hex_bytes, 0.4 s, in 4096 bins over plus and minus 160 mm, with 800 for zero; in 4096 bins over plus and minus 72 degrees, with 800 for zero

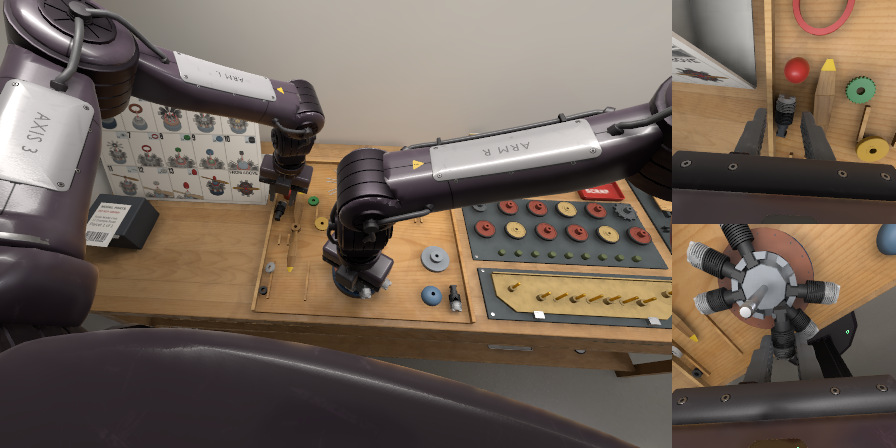R 35 542 208, -1 100 0, 84 1 -54, 23. L -136 590 446, -25 97 3, 96 26 -12, 37. Base. Head 13 58. Camera 650, 0 85 53, 100 0 0

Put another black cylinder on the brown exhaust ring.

7B57508667F47FD80DEA7800800800800800800AA8800800800800800
